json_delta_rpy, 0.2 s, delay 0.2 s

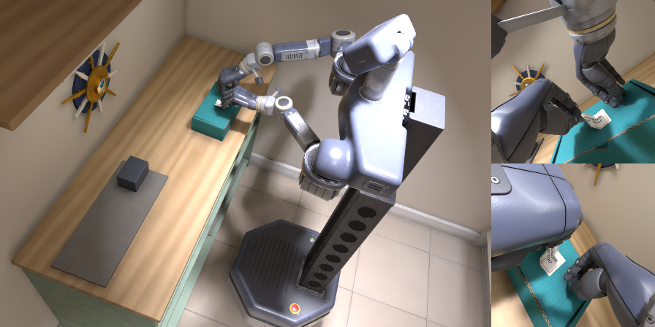R 502 -308 84, 9 -3 -100, 88 46 6, 0, tips 12 43 123, 22 49 125, 4 52 125, -12 51 122, -28 53 110. L 474 -232 116, 66 0 -75, -75 4 -66, 0, tips 13 -44 123, 21 -50 124, 3 -54 126, -12 -47 122, -27 -49 109. Base. Camera 192 903 1234, 8 -62 -78, -94 -31 14

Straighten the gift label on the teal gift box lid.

{"left": {"position": {"x": -0.3, "y": -2.2, "z": 4.3}, "rotation": {"roll": -0.1, "pitch": -1.8, "yaw": 0.0}, "thumb": {"thumb_x": -1.2, "thumb_y": 8.0, "thumb_z": 4.2}, "index": {"index_x": 0.9, "index_y": -3.9, "index_z": 2.4}, "middle": {"middle_x": 0.2, "middle_y": -2.7, "middle_z": 1.0}}}
